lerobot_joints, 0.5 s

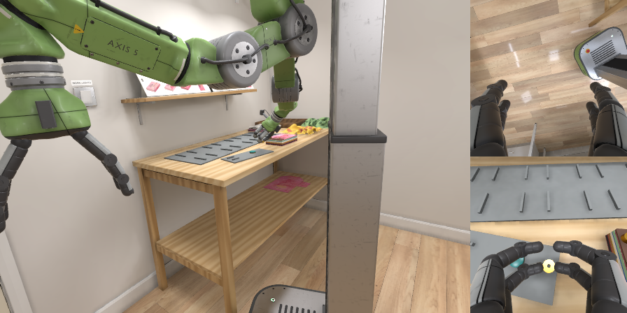R joints 84 -42 67 60 63 -80 39, 268 -542 61, 63 -24 -74, -35 -94 0, 13, tips 19 -15 131, 18 14 131, -18 16 132, -18 -16 132. L joints 56 -30 88 52 124 142 124, 290 510 194, 0 0 -100, -56 -83 0, 126, tips 18 74 147, 18 -74 147, -18 -74 147, -18 74 147. Torso joints 793. Base. Camera -43 743 324, 32 -91 -25, -95 -31 -7
{"right_j1.pos": 83.9, "right_j2.pos": -42.5, "right_j3.pos": 66.6, "right_j4.pos": 59.7, "right_j5.pos": 63.0, "right_j6.pos": -80.2, "right_j7.pos": 38.8, "right_grip.pos": 10, "right_thumb_x.pos": 18.6, "right_thumb_y.pos": -14.5, "right_thumb_z.pos": 130.5, "right_index_x.pos": 18.4, "right_index_y.pos": 14.3, "right_index_z.pos": 130.7, "right_middle_x.pos": -18.4, "right_middle_y.pos": 15.8, "right_middle_z.pos": 131.9, "right_ring_x.pos": -18.4, "right_ring_y.pos": -16.1, "right_ring_z.pos": 131.8, "left_j1.pos": 56.2, "left_j2.pos": -30.0, "left_j3.pos": 87.7, "left_j4.pos": 52.5, "left_j5.pos": 124.3, "left_j6.pos": 142.5, "left_j7.pos": 123.7, "left_grip.pos": 100, "left_thumb_x.pos": 18.4, "left_thumb_y.pos": 74.0, "left_thumb_z.pos": 146.6, "left_index_x.pos": 18.4, "left_index_y.pos": -74.1, "left_index_z.pos": 146.5, "left_middle_x.pos": -18.4, "left_middle_y.pos": -74.1, "left_middle_z.pos": 146.5, "left_ring_x.pos": -18.4, "left_ring_y.pos": 74.1, "left_ring_z.pos": 146.5, "t1.pos": 793.4, "forward.pos": 0.0, "left.pos": 0.0, "turn_left.pos": 0.0}

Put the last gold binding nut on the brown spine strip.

{"right_j1.pos": 97.1, "right_j2.pos": -25.8, "right_j3.pos": 64.6, "right_j4.pos": 47.1, "right_j5.pos": 69.7, "right_j6.pos": -93.3, "right_j7.pos": 35.1, "right_grip.pos": 10, "right_thumb_x.pos": 18.5, "right_thumb_y.pos": -14.4, "right_thumb_z.pos": 130.5, "right_index_x.pos": 18.4, "right_index_y.pos": 13.9, "right_index_z.pos": 131.1, "right_middle_x.pos": -18.4, "right_middle_y.pos": 10.8, "right_middle_z.pos": 128.9, "right_ring_x.pos": -18.4, "right_ring_y.pos": -11.3, "right_ring_z.pos": 128.6, "left_j1.pos": 56.2, "left_j2.pos": -29.9, "left_j3.pos": 87.6, "left_j4.pos": 52.4, "left_j5.pos": 124.3, "left_j6.pos": 142.5, "left_j7.pos": 123.7, "left_grip.pos": 100, "left_thumb_x.pos": 18.4, "left_thumb_y.pos": 74.0, "left_thumb_z.pos": 146.6, "left_index_x.pos": 18.4, "left_index_y.pos": -74.1, "left_index_z.pos": 146.5, "left_middle_x.pos": -18.4, "left_middle_y.pos": -74.1, "left_middle_z.pos": 146.5, "left_ring_x.pos": -18.4, "left_ring_y.pos": 74.1, "left_ring_z.pos": 146.5, "t1.pos": 793.3, "forward.pos": -0.1, "left.pos": -0.1, "turn_left.pos": 0.0}
